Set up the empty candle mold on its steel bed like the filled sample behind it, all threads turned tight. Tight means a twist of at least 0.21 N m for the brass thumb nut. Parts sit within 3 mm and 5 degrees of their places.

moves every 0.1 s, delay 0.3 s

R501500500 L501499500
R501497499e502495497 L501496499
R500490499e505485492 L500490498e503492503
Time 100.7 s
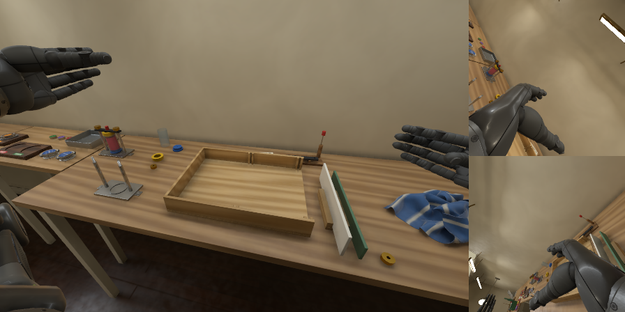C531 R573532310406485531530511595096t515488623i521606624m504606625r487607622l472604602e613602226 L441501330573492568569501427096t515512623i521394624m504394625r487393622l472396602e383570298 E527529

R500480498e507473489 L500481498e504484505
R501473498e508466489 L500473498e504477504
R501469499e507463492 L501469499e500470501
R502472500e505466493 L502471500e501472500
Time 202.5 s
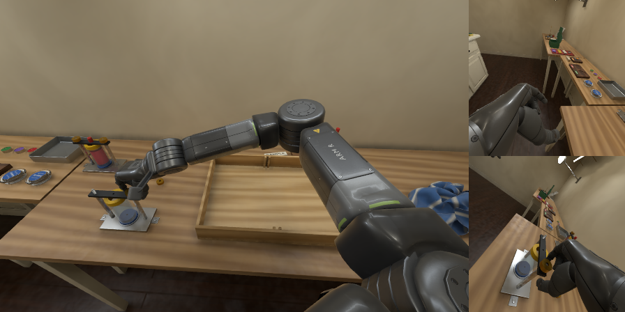C540 R424605334475597507407474525023t516521625i515575626m506543574r490540566l478539559e536550337 L351583269490571570599499514041t515492624i515416625m506457574r490460566l479461559e382588170 E473539

R515499510i501494499
R516499507i501493499
R515499501
R513499495i500495500
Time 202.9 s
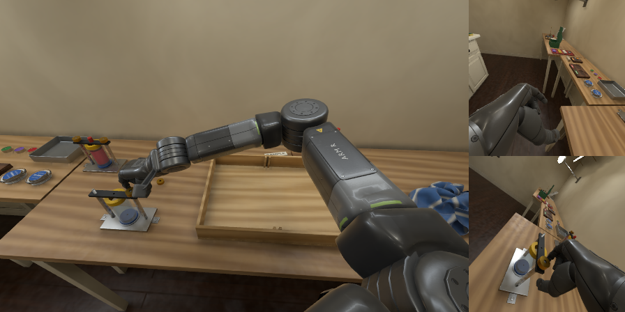C540 R427605336475597507407474525023t516521625i515575625m506543574r490540566l478539559e538549337 L351583269490571570599499514041t515492624i515416625m506457574r490460566l479461559e382588170 E473539

R509499490i500501501
R506499487
R501499484i500503500
R497500482
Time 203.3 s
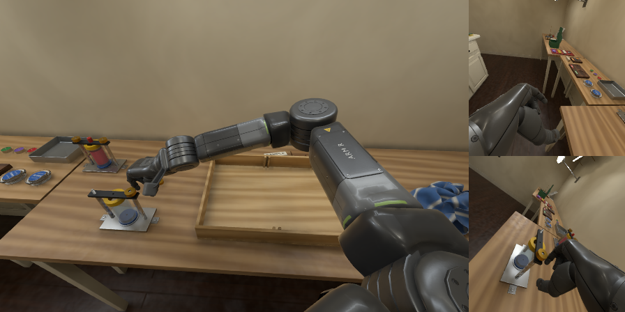C540 R431605336475597507407474525020t516521625i515569625m506543574r490540566l478539559e542549338 L351583269490571570599499514041t515492624i515416625m506457574r490460566l479461559e381588170 E473539

R492500481i501504500
R489500483i500507501
R486500490i500509502
R486500498i500510502
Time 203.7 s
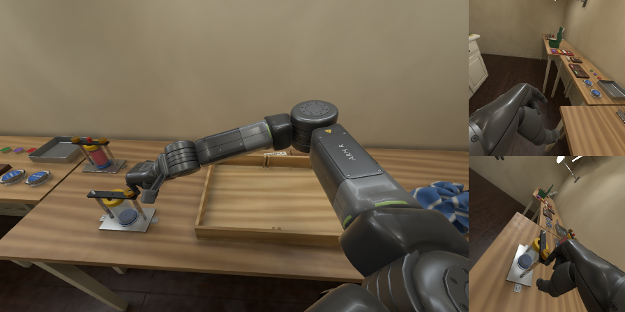C540 R431605331475596507407474526018t516522625i515566624m506543574r490540566l478539559e543550337 L350583269490571570599500514041t515492624i515416625m506457574r490460566l479461559e381588169 E473539

R488500506i499510501
R492499512i499509501
R497499517
R500499519
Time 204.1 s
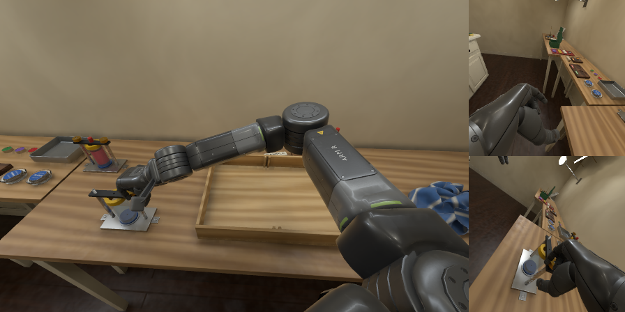C539 R427605328475597507407474525021t516522625i516571626m506543574r490540566l478539559e539551338 L351583269490571570599499514041t515492624i515416625m506457574r490460566l479461559e382588170 E473539

R505499519i498500500
R508499518i498496499
R512499514i499494499
R513498508i500493499
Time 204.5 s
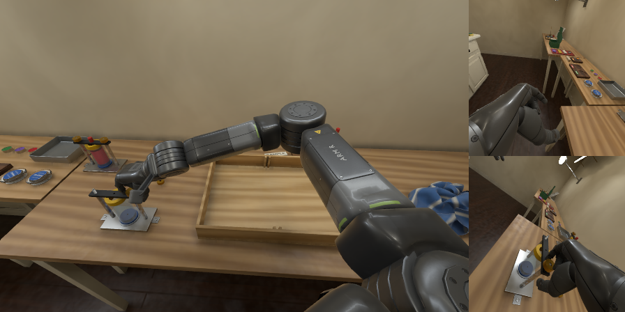C539 R425605333475597507407474525025t516522625i516581626m506543574r490540566l478539559e537551338 L351583269490571570599499514041t515492624i515416625m506457574r490460566l479461559e382588170 E473539

R513498501
R511499496i501497500
R509499491
R506499487
